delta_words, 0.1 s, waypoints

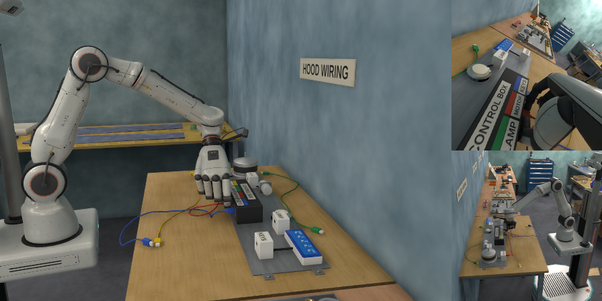R -11 463 1122, 9 100 -2, 0 -2 -100, 2, tips 26 50 154, 30 82 157, 9 64 89, -14 61 80, -31 59 72. Base. Camera 483, 0 24 97, 100 2 0

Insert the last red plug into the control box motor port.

R right 9 up 1 away 1 ccw 1 close 1t505518492i499482490m500500500r500501500l501500501 B500500500
